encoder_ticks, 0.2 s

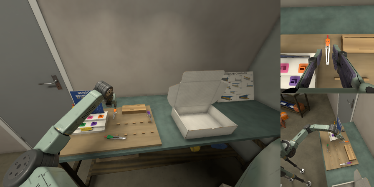R joints -35 82 67 104 115 90 -37, 822 -161 131, 49 -20 -85, -42 -91 -3, 30. Torso joints 613. Base. Camera 233 -47 567, 74 -45 -51, -52 -85 0
1652,2983,2814,3229,3353,3071,1628,30,613,0,0,2048

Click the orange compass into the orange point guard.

1776,3040,2831,3016,3274,3137,1688,30,613,0,0,2048
